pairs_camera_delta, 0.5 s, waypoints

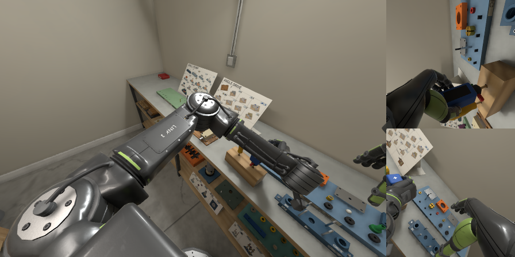R 408 116 300, 0 77 64, 58 -52 62, 96, tips 15 -12 123, 21 106 124, 4 106 125, -13 107 122, -28 104 102. L 284 102 529, -37 -2 93, -90 24 -35, 38, tips 16 -18 125, 21 -72 125, 4 -71 125, -13 -70 122, -27 -69 109. Base. Head 36 40. Camera 597, 0 -77 -64

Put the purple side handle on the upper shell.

R: position x=+0 y=+0 z=+1 rotation rx=-0.1 ry=+0.0 rz=+0.0 thumb thumb_x=+0 thumb_y=+0 thumb_z=+0 | L: position x=+0 y=-1 z=+0 rotation rx=+0.1 ry=+0.0 rz=+0.0 grip=+32 thumb thumb_x=-1 thumb_y=+14 thumb_z=+0 index index_x=+0 index_y=-17 index_z=+0 middle middle_x=+0 middle_y=-17 middle_z=+0 ring ring_x=+0 ring_y=-19 ring_z=+0 little little_x=+0 little_y=-22 little_z=-1 | base forward=+0 left=+0 turn_left=+0.0 | head pan=+0.1 tilt=+0.0
